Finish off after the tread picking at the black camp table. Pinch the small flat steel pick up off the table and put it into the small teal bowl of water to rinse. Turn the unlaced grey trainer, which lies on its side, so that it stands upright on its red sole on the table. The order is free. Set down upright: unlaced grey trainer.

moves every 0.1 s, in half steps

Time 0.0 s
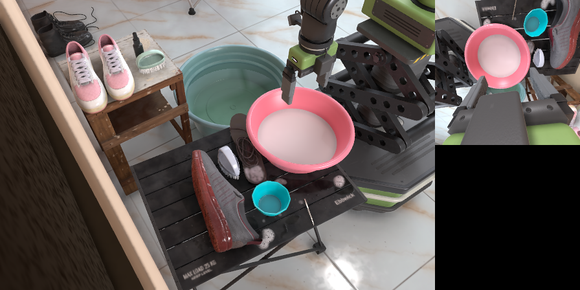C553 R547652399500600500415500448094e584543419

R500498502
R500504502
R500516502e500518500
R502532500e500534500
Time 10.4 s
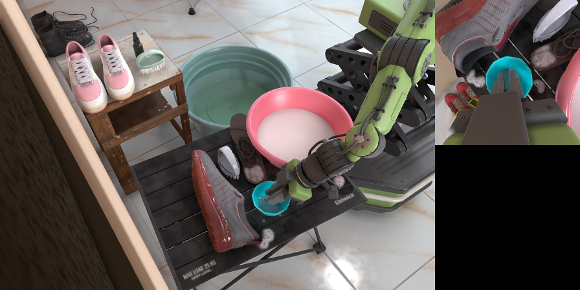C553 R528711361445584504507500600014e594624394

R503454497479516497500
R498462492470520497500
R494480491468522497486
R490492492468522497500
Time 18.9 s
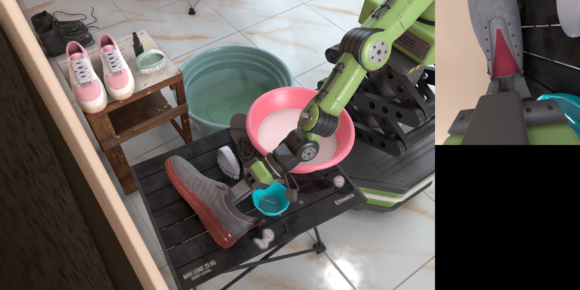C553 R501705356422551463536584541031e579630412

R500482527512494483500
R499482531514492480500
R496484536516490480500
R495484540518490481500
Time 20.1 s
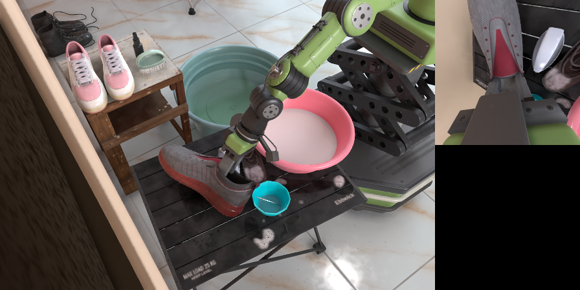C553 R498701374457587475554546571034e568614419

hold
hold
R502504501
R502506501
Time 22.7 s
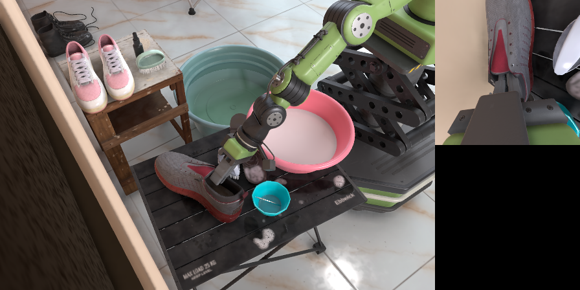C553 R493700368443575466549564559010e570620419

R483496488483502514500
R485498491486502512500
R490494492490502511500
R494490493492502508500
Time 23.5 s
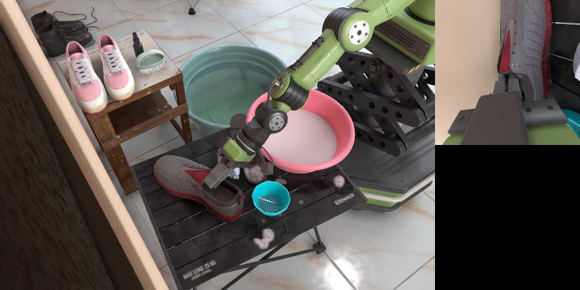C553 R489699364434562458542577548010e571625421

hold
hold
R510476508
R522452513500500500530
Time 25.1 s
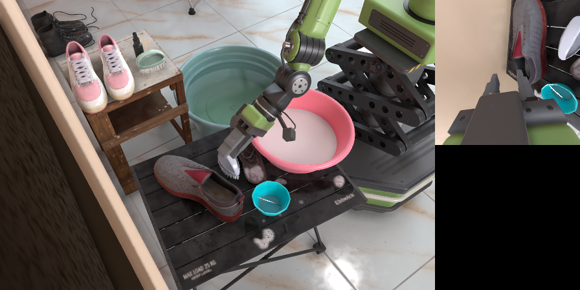C553 R500677372434562458542577548040e561590431

hold
hold
hold
hold
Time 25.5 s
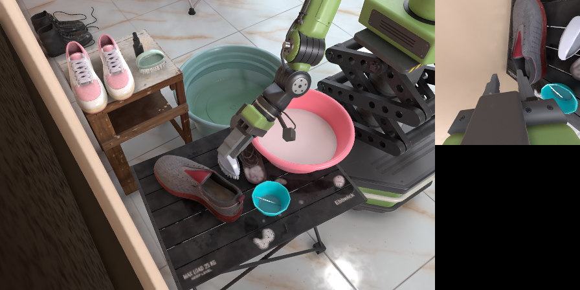C553 R500677372434562458542577548040e561590431

done
